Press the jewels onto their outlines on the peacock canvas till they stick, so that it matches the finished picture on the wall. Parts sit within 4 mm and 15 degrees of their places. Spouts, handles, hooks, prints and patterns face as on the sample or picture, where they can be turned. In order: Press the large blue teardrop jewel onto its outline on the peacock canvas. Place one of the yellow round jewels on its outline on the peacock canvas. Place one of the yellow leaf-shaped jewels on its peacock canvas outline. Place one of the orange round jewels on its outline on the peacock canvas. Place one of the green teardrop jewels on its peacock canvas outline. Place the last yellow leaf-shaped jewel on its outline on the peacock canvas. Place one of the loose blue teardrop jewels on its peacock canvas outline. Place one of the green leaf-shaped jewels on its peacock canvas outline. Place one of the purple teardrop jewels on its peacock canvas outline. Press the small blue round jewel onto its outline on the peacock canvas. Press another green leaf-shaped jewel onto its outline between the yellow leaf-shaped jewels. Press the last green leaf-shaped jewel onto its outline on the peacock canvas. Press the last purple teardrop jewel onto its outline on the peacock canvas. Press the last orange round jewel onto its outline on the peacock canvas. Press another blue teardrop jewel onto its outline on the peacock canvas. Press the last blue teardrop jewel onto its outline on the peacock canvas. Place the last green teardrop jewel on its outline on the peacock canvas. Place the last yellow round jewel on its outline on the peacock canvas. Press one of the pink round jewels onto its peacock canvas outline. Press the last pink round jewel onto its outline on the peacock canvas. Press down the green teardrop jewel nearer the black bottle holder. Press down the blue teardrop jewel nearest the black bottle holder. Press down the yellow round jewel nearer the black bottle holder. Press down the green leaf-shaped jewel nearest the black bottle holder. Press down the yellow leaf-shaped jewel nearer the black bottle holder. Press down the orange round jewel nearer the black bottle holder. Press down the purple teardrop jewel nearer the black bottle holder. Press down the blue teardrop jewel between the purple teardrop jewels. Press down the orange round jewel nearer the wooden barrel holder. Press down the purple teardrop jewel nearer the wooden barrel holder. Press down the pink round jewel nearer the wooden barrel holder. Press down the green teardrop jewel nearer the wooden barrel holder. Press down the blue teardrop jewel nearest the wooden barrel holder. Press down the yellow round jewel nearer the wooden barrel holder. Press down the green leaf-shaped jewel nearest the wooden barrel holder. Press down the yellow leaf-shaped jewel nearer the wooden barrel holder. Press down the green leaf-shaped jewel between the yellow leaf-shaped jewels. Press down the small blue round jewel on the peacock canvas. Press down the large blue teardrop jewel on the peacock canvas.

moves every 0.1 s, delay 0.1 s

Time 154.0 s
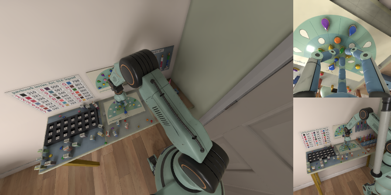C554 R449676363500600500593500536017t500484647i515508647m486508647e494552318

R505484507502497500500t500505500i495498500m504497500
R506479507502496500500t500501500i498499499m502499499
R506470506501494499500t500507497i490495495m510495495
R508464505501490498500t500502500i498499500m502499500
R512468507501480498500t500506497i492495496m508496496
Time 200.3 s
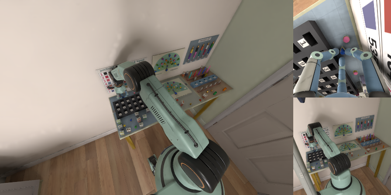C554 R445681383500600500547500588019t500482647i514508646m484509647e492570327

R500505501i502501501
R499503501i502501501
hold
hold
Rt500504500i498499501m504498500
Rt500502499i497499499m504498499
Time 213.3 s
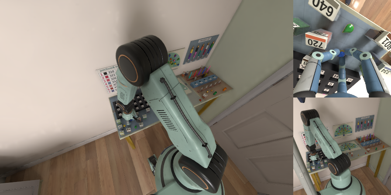C554 R468682328500600500407500463015t500484646i514508646m487508646e497539307

R500498500
R500497499
R500497499
R500498500
hold
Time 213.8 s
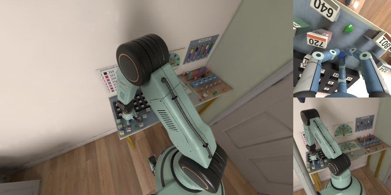C554 R469681327500600500407500463015t500484646i514508646m487508646e498538307

hold
R500492500
R500484500
R502475501500502500500
R505469503500505500500
R512475507500511500500
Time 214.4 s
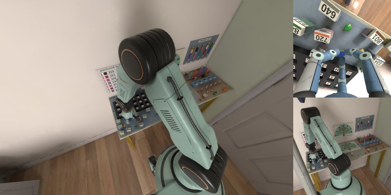C554 R469672328500600500406500466015t500484646i514508646m487508646e503531302

R520484513500519499500
R528493519500526499500
R533498523500531500500
R535500524500534500500
R535500523500533500500
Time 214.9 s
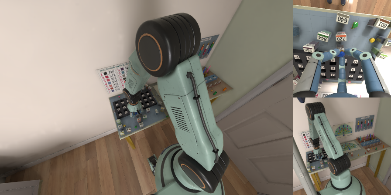C554 R485666339500600500401500517015t500484646i514508646m487508646e513527305

R535500523500533500500
R535500523500534499500
R535501524500534499500
R535501524500533499500
R535500523500533499500
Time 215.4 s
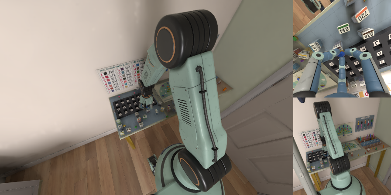C554 R502666351500600499427500568015t500484646i514508646m487508646e523528312

R535499523501533500500
R536500523501533500500
R535500524500533499500
R535500524500533499500
R535500523500533500500
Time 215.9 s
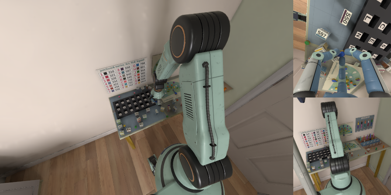C554 R522666364500600499482501598015t500484646i514508646m487508646e532530318

R535500524500533500500i497499498
R535500524500533499500
R535500524501533499500
R535500523501533499500
R535499523500534500500
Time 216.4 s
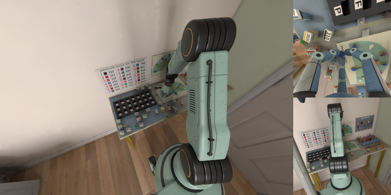C554 R541666378500600500545500589015t500484646i513508646m487508646e542535324

R534500523500533500500
R535500524500533499500
R535500524500533499500
R536500524501533500500
R535500523501533500500
